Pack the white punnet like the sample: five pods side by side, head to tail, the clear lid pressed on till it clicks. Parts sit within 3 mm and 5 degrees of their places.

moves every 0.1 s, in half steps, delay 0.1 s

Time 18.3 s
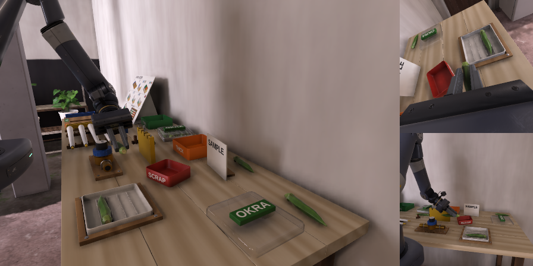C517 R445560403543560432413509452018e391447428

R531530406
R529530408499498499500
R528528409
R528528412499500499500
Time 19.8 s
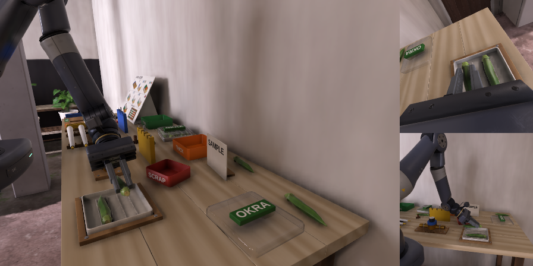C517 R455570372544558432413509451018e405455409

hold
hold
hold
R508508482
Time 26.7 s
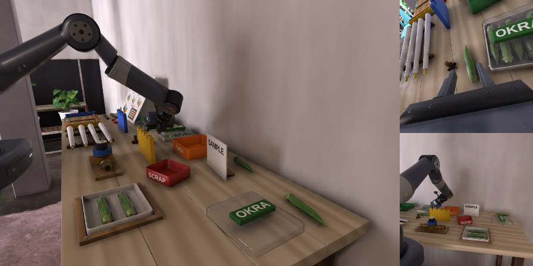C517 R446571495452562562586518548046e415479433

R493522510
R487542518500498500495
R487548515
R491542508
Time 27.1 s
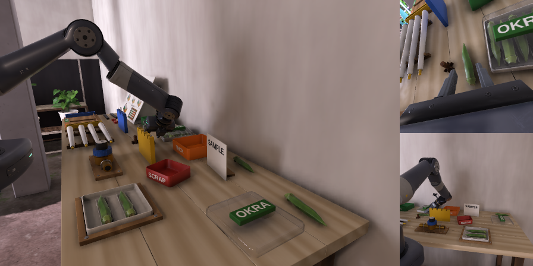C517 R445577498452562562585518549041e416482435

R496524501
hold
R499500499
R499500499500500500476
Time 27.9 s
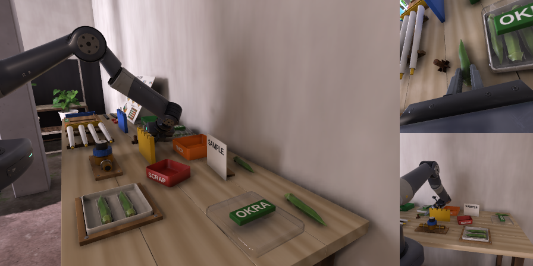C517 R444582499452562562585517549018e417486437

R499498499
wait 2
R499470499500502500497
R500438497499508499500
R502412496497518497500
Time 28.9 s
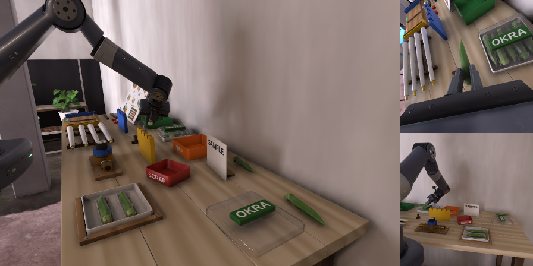C517 R445556495470567568595517525017e404460430

R500438459493536498500
R499448455494536500500
R498458450494536500500
R498464448494536500500
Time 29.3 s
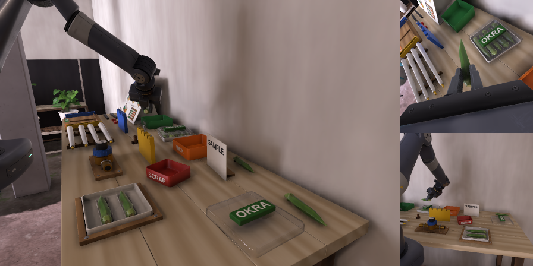C517 R445545487487570570598517500017e395449424

R496470449496536501500
R498476445496538501500
R497480443496536501500
R497482440496536501500
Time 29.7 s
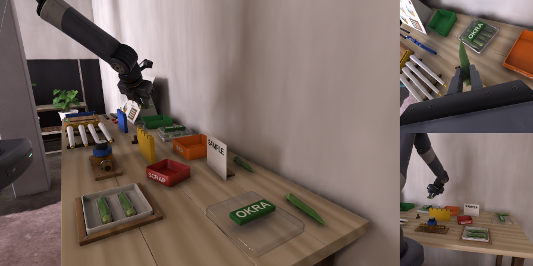C517 R444539474509573568594518469017e381437415

R495486439496538501500
R497490440499536501500
R498492439499536501500
R497494438497536503500
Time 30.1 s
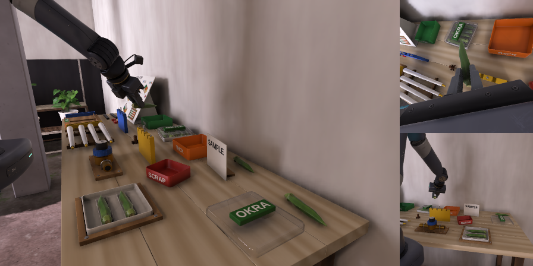C517 R444537461526574562581518444017e371432410

R494496437497536503500
R494498437499536501500
R495500436497538500500
R497500435497538500500
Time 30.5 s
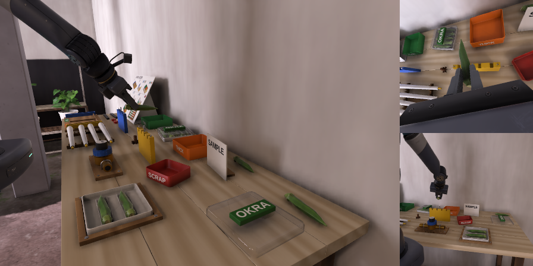C517 R443536447541576551562517423017e363429406

R495500436499536501500
R494502435499538501500
R494502435500538500500
R494502435500538500500
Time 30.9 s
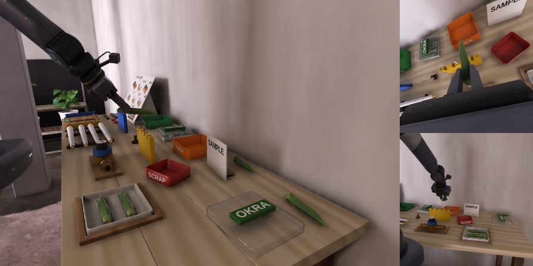C517 R442536435552576539541517411017e357428404

R496500433500536500500
R494502435500536497500
R493504433500538497500
R493506436500536500500
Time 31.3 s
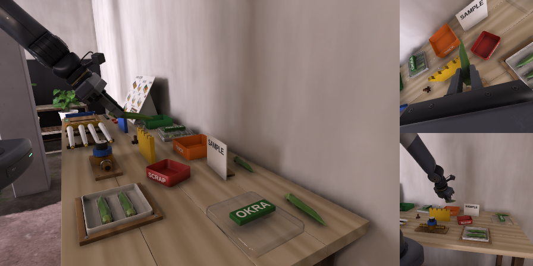C517 R440537419562575521512518402017e351427402

R494506435500538500500
R493510433499538499500
R491512435499538499500
R493514436499538499500
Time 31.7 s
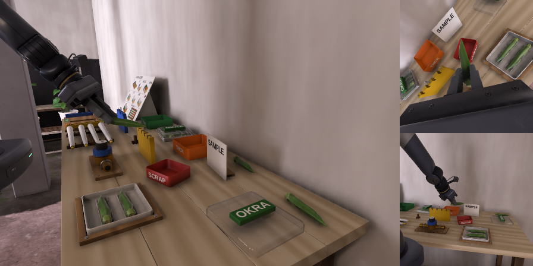C517 R439539405566575503484517403017e350426401

R491516437500538500500
R493518439500536500500
R491520440500536500500
R490524442500538500500
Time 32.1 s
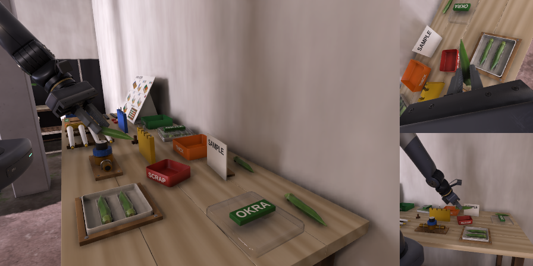C517 R437542392564575484458517411017e354427401

R491528446500538500500
R491534449500538500500
R492538453500536500500
R490544457499538501500
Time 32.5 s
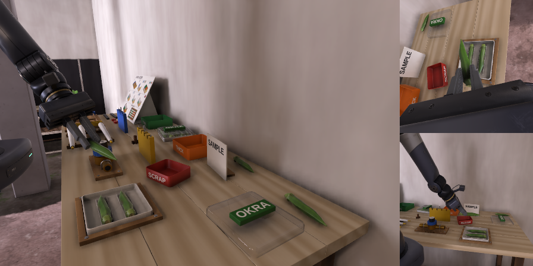C517 R435548382558575469437518424017e361428401

R492550461499538501500
R491556470501536501500
R492560477503532500500
R495556486500526500500
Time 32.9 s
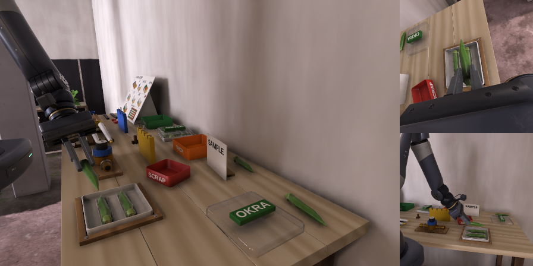C517 R433562374546576454417517447017e381436401

R497546494500520500500
R497524500500510500500
hold
R499498499500500500500
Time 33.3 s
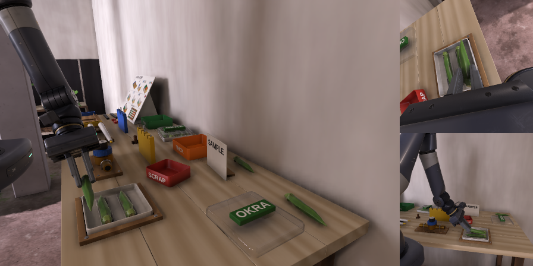C517 R433568373541576449413517454017e389441402

hold
R501504499
R503520494
R505538490501500501500
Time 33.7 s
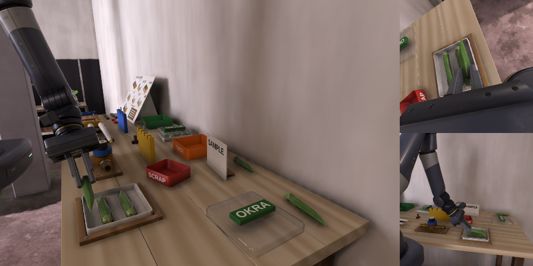C517 R433569373541576449413517454017e390441402

R505538493
R500530497
R500516500
R500504500500498500508
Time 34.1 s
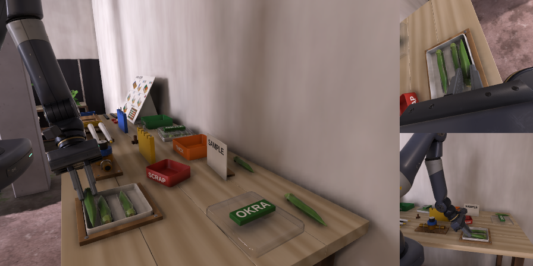C517 R434576372540576450412517455017e398448401

hold
R499498499500500500500
hold
hold
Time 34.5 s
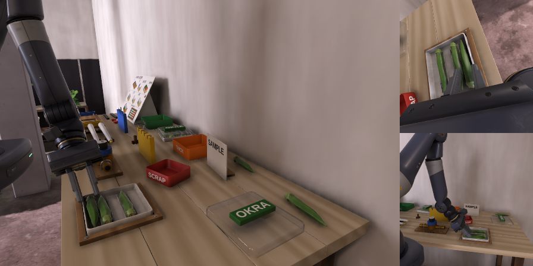C517 R434576372541576450413516454025e398448401

hold
R506476500499502499503
R520454498
R553458492496508498500
R588476487494514497506
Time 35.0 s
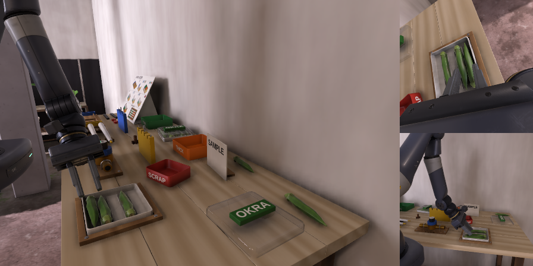C517 R437570371541575448412517455028e393444402

R605484487493514495500
R610484486492514497500
R605484487492514497500
R608484487492516497506
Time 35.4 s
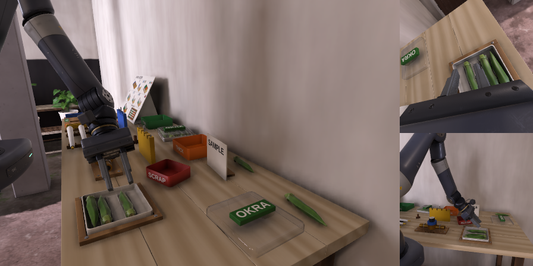C517 R460567368536571440408517464034e401450403

R607484489492516497500
R604486489492514497500
R598488491493512495500
R591488492493512495506
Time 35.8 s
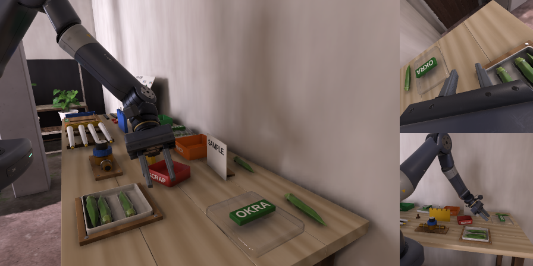C517 R481564366530568433405516473040e409459403

R585490495492512497500
R579492498492512497500
R572496501493512495500
R566496504493510495500
